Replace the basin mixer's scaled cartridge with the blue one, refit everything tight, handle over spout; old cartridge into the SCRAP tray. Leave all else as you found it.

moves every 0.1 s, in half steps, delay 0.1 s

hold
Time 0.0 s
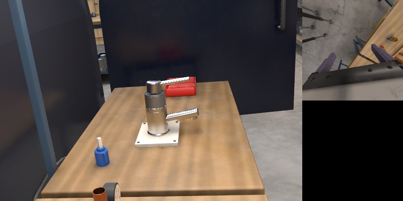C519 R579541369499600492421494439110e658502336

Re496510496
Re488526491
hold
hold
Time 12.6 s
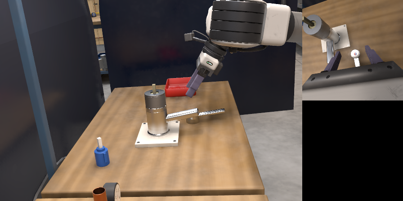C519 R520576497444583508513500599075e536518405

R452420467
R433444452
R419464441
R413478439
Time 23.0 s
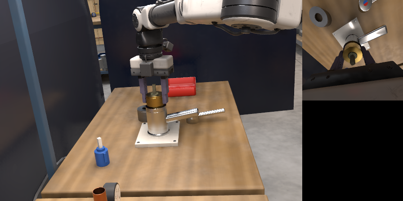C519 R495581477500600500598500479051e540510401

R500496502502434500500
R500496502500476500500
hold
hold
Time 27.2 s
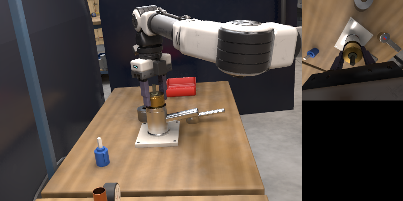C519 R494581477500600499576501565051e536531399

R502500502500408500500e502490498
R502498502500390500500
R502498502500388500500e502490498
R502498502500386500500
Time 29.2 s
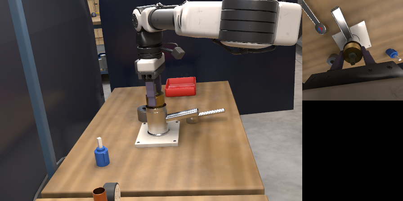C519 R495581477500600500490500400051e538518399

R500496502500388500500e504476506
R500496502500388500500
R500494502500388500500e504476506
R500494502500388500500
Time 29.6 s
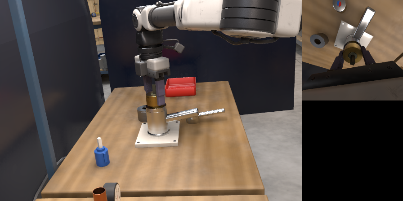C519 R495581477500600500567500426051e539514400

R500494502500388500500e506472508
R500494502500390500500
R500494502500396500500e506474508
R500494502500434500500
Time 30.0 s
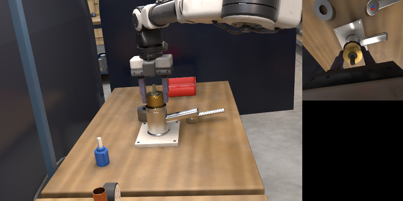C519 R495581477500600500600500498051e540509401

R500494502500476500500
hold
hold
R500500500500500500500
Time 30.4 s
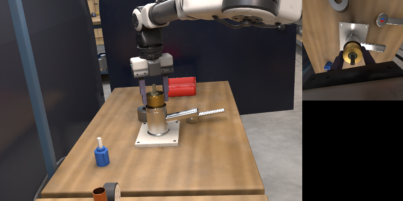C519 R495581477500600500598500518051e540508401

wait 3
R500496502500502500510
R500494502500512500500
R500494502500550500500
R500496500500588500500e496518494
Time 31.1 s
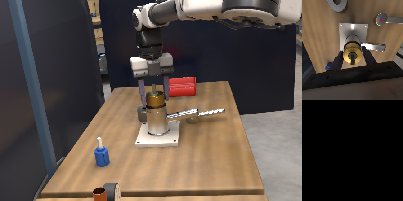C519 R495580478500600500600500502061e540509401

R500502498500606500500
R500502500500610500500e494522496
R502502500500610500500
R500502500500610500500e496520496
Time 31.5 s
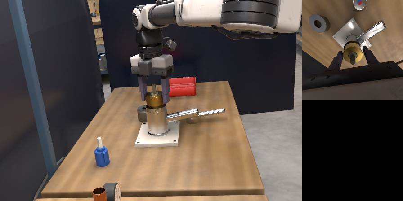C519 R495580478500600501572501430061e539514400

R500502500498610500500
R500500500500612500500e496516500
R502502500500612500500
R500500498500610500500e496520498
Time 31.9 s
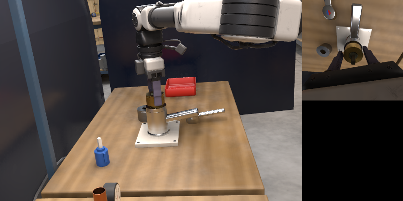C519 R495580478500600500498500400061e538518399

R500500500500610500500e496516500
R500500500500610500500
R500502502500610500500e498516498
R500502500500610500500
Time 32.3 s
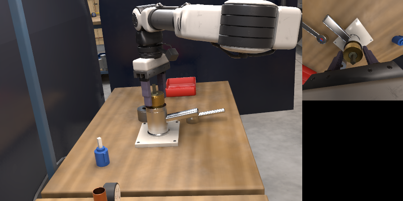C519 R495580478500600500426500433061e537522399

R500500500500610500500e498512500
R500500500500610500500
R500500500500610500500e498508502
R500500500500610500500
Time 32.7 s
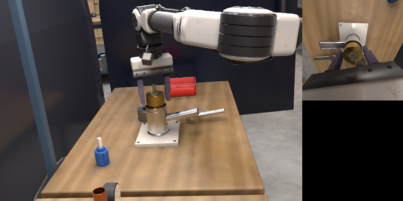C519 R495580478500600500400500508061e537525399

R500500500500612500500e498508502
R502500500500612500500
R500500500500610500500e500508498
R500500500502610500500
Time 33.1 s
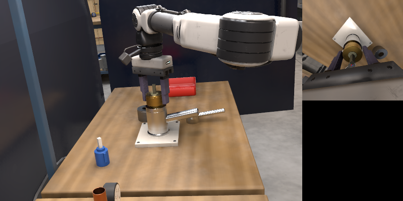C519 R495580478500600500437500578061e536527399

R500500500502610500500e500506498
R500500500500610500500
R500500500500610500500e498508502
R500502500500610500500
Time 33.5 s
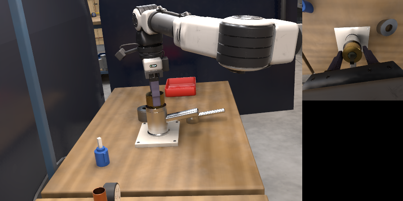C519 R495580478500600500514500599061e536529399

R500500500500610500500e500504500
R500500500500604500475
R500500500500570500500
R500500500500532500500
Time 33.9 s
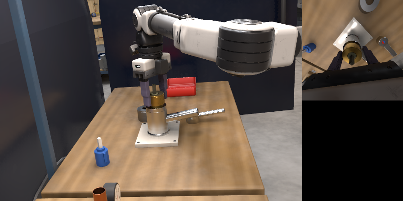C519 R495580478500600500574501567061e536531399

hold
hold
hold
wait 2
R502500502500454498500e500490502
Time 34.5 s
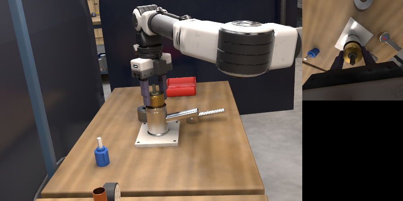C519 R494580477499600499577501564051e536531399

R502498502500408500500
R502498502500388500500
R502498502500388500500e502490498
R502498502500388500500
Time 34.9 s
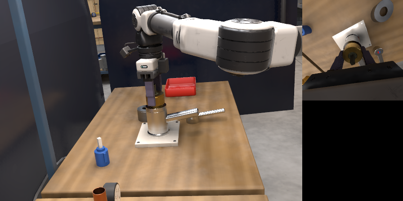C519 R494580477500600500515500599051e536529399

R502498502500386500500e502488498
R502498502500386500500
R502498502500386500500e502490498
R502496502500386500500
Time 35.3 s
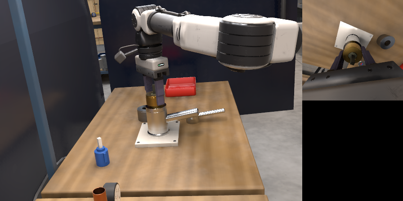C519 R494580477500600500437500578051e536527399

R502496502500386500500e502486500
R502496502498386500500
R502496502498388500500e502482502
R502496502498388500500
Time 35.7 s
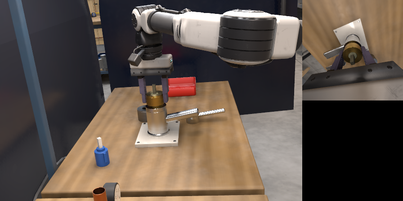C519 R495580477500600500400500507051e537525399

R502496502498386500500e502482502
R502496502500386500500
R502496502500388500500e502480504
R502496502498388500500
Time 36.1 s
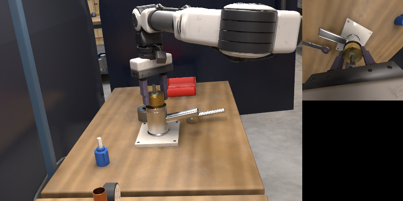C519 R495580477500600500427500432051e537522399

R502496502500388500500e502478506
R500496502500386500500
R500496502500386500500e504476504
R500496502500388500500
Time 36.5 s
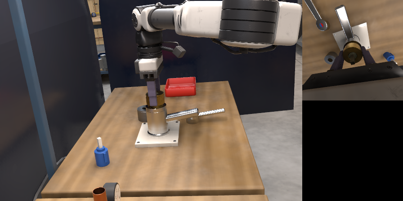C519 R495580477500600500501500400051e538518399

R500496502500390500500
R500496502500388500500e504476506
R500494502500388500500
R500494502500388500500
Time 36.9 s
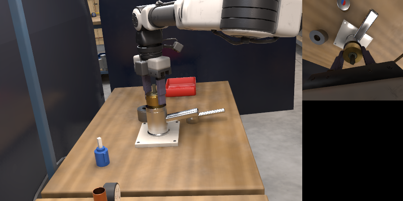C519 R495580477500600500574500433051e539514400

R500494502500388500500e503474510
R500494502500388500500
R500494502500396500500e505472510
R500494502500434500500
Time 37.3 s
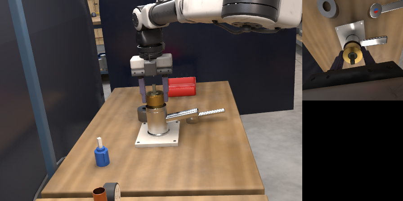C519 R495580477500600500600500507051e540509401

hold
hold
hold
R500500500500500500500
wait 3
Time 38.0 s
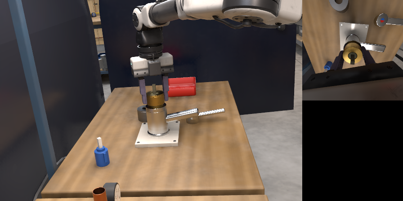C519 R495580477500600500598500518051e540508401

R500496502500502500510
R500494502500512500500
R500494502500548500500
R500496502500584500500e494516500
R500496502500602500500
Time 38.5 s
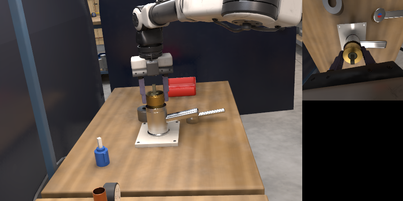C519 R495580478499600500599501485061e540510401

R500500500500606500500e494522496
R500502498498606498500
R500502498498606500500e496520496
R502502500500606500500
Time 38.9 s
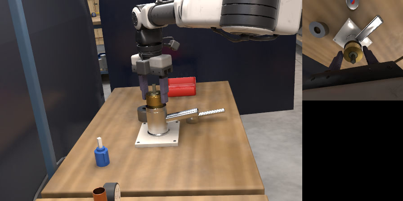C519 R495580478500600500560500420061e538515400

R500500500500606500500e498518494
R500502500500606500500
R500500500500606500500e496516500
R502500500500606500500
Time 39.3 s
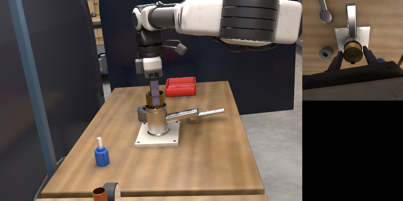C519 R495580478500600500486500401061e538519399

R502500500500598500475e498510500
R500502500500566500500
R498500500500530500500
hold
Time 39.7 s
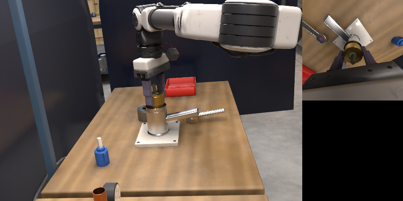C519 R495580477500600500440500420051e538521399

R500500502500502500500
hold
hold
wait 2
R500498502500454500500
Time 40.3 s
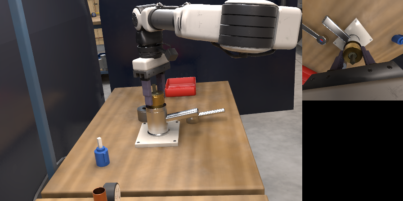C519 R495580477500600500439500421051e538521399

R500498502500410500500e502486502
R500496502500392500500
R500496502500390500500e504476504
R500494502500390500500
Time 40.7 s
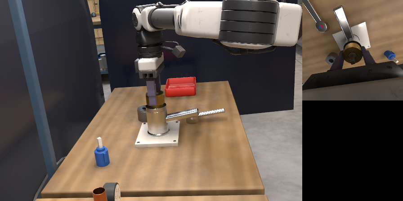C519 R495580477500600500496500400051e538518399

R500494502500392500500e504478504
R500492502500392500500
R500492502500392500500e506472506
R500490502500392500500e506472506
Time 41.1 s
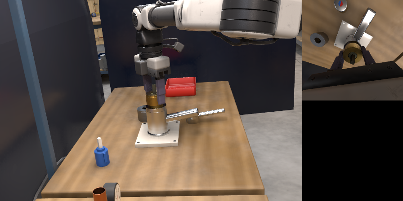C519 R495580477500600500569500428051e539514400

R500490502500392500500e506472506
R500490502500392500500e506472508
R500494500500398500500e506474508
R500502498500436500500
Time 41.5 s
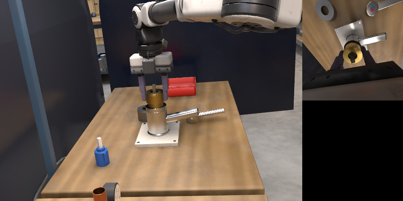C519 R495579478500600500600500498051e540508401

R500500498500476500500
R500500498
R500500500
R500496500
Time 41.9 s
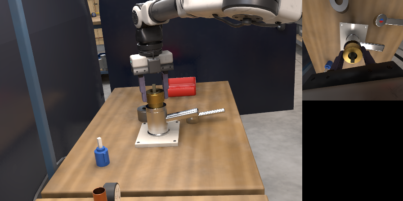C519 R495579478500600500598500518051e540508401

R500476500
R500454500
R500442500
R502442502500506500500e502500496
